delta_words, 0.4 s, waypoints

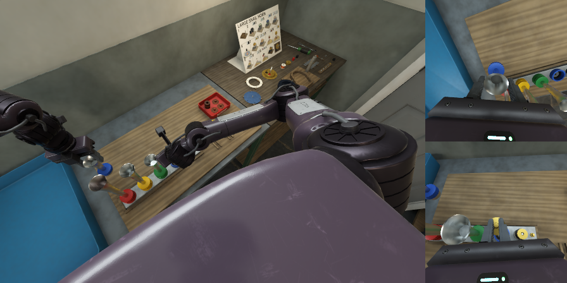R -190 591 294, -47 76 44, 68 0 73, 10. L -441 544 228, 0 100 0, 95 0 32, 51. Camera 752, 0 87 50, 100 0 0

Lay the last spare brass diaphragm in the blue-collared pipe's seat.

R right 54 down 47 near 40 cw 5 tipright 1 close 10 L right 0 tipaway 0 close 10
